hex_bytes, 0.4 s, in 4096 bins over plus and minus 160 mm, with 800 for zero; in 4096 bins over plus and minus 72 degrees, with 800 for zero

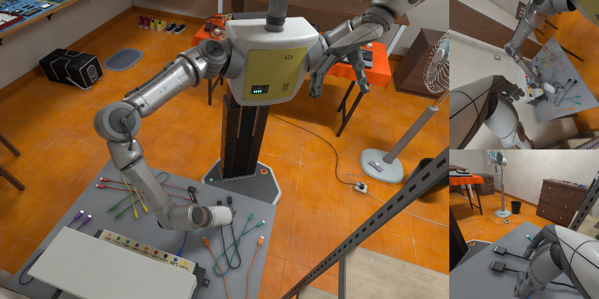R 22 875 435, -4 90 44, 100 3 2, 15, tips 16 28 122, 18 73 123, 7 47 80, -11 43 71. L 298 358 511, 11 86 -49, 99 -8 8, 104, tips 9 10 133, 25 -112 135, 7 -113 135, -11 -113 131. Base. Camera 923, 3 76 65, 100 -4 0

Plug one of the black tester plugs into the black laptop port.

9158029AE8067B87DCD998008008008008008008008008008008008008047FD7FB800800800000800800800800800800800800800800800800800800800
